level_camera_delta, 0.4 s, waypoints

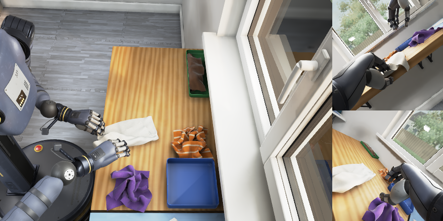R -126 962 512, 37 87 33, 66 -50 56, 43, tips 15 18 124, 21 76 125, 4 76 125, -13 77 122, -28 78 109. L -224 1083 671, 69 71 -18, -68 71 18, 12, tips 15 -34 124, 21 -60 126, 3 -61 126, -13 -59 122, -28 -61 110. Base. Camera 1846, 4 80 59, 100 -5 0

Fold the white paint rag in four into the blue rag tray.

R500500500500501500499t499501500i500500500m500500500r500500500l500500500 L499499500500501501488t501492498i500508498m501506497r500506500l500506500 B500500500
